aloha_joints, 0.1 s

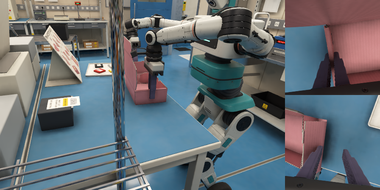R joints 96 63 -94 105 -68 73 -138, 448 -208 69, 2 43 -90, -4 -90 -43, 50. L joints 111 28 -113 98 -73 75 -118, 459 113 42, 0 0 -100, -4 -100 0, 9. Torso joints 307. Base. Camera 746 837 431, -28 -85 -45, -95 30 3
[1.930, 0.483, -1.974, 1.718, -1.281, 1.305, -2.053, 0.07, 1.674, 1.092, -1.636, 1.834, -1.191, 1.277, -2.406, 0.39, 0.307, 0.000, 0.000, 0.000]

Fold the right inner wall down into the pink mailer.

[1.923, 0.481, -1.980, 1.716, -1.287, 1.297, -2.033, 0.05, 1.613, 1.066, -1.605, 1.789, -1.122, 1.210, -2.484, 0.39, 0.307, 0.000, 0.000, -0.001]
